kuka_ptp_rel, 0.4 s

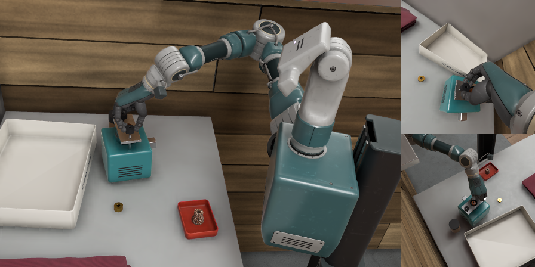R joints 126 70 -119 123 -103 61 -132, 496 -214 191, -1 2 -100, 99 17 -1, 17, tips 15 29 124, 24 61 125, 6 60 125, -10 43 56, -22 42 51. Torso joints 624. Base. Camera 183 781 953, 9 -80 -59, -98 -19 11

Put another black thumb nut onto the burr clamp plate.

PTP_REL {A1 -0.16, A2 0.22, A3 0.00, A4 -0.04, A5 0.26, A6 -0.35, A7 -0.80}
GRIP(1.9)
